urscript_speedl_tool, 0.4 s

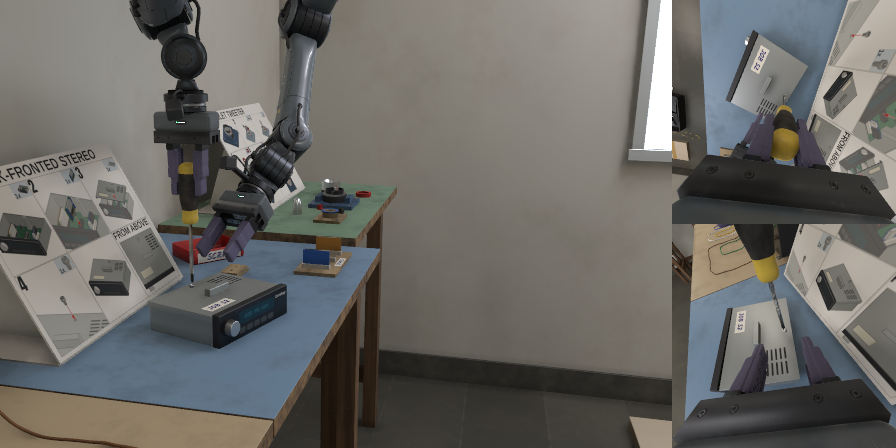R -205 342 1216, -40 59 -70, -87 0 50, 50. L -238 219 1158, 0 100 -1, -98 0 18, 29. Base. Camera 1262, 0 23 97, 100 -1 0

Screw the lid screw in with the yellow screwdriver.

speedl(in_tool([0.000, 0.000, 0.000, 0.00, 0.00, 0.00]), a=5) # right
rq_move(121) # right
speedl(in_tool([-0.002, 0.000, 0.010, 0.01, 0.00, -1.88]), a=5) # left
rq_move(254) # left
set_base([0.000, 0.000, 0.000])
